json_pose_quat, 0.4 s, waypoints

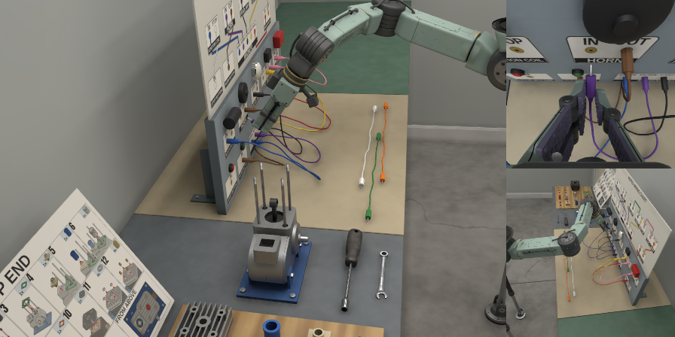R 842 227 156, 56 0 -83, -1 -100 0, 11. Base. Camera 513 1501 812, 24 -82 -52, -97 -23 -8
{"arm": {"position": [0.842, 0.227, 0.156], "rotation": [0.000, 0.957, -0.004, 0.292], "gripper": 0.011}, "base": [0.000, 0.000, 0.000]}

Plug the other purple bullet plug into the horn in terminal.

{"arm": {"position": [0.853, 0.227, 0.158], "gripper": 0.000}}
